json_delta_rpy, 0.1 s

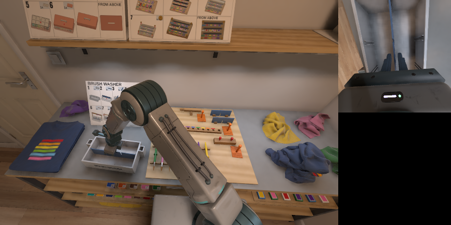R 401 482 59, 2 26 -97, 100 -10 0, 18. Base. Camera 5 155 801, 69 3 -72, 5 -100 0

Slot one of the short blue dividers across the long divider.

{"arm": {"position": {"x": 6.4, "y": -16.1, "z": 10.7}, "rotation": {"roll": -0.6, "pitch": 0.1, "yaw": 0.0}}}
